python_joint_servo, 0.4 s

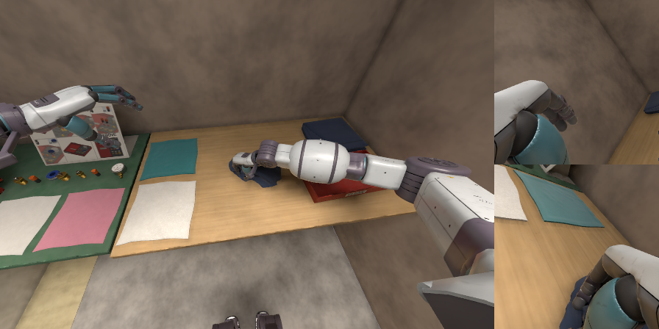R joints 72 43 -82 105 42 -46 31, 654 -41 22, 3 2 -100, 75 66 4, 16, tips 21 31 153, 23 81 155, 9 54 93. L joints 47 94 -34 130 106 -13 -18, 579 286 408, 44 -37 -82, -60 55 -57, 100, tips 21 2 154, 30 -118 155, 6 -119 155. Torso joints 525. Base. Camera 157 -9 695, 64 -7 -77, -12 -99 0
right.servo_j([1.249, 0.744, -1.439, 1.831, 0.735, -0.797, 0.541])
right.gripper.move(0.016)
right.move_thumb(0.021, 0.031, 0.153)
right.move_index(0.023, 0.081, 0.155)
right.move_middle(0.009, 0.054, 0.093)
left.servo_j([0.817, 1.637, -0.602, 2.266, 1.851, -0.235, -0.307])
left.gripper.move(0.100)
left.move_thumb(0.021, 0.002, 0.154)
left.move_index(0.030, -0.118, 0.155)
left.move_middle(0.006, -0.119, 0.155)
torso.move(0.525)
base.move(0.000, 0.000, 0.000)

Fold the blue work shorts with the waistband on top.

right.servo_j([1.245, 0.743, -1.439, 1.826, 0.731, -0.789, 0.540])
right.gripper.move(0.000)
right.move_thumb(0.021, 0.038, 0.153)
right.move_index(0.024, 0.072, 0.155)
left.servo_j([0.818, 1.635, -0.600, 2.265, 1.849, -0.238, -0.305])
left.move_index(0.029, -0.118, 0.155)
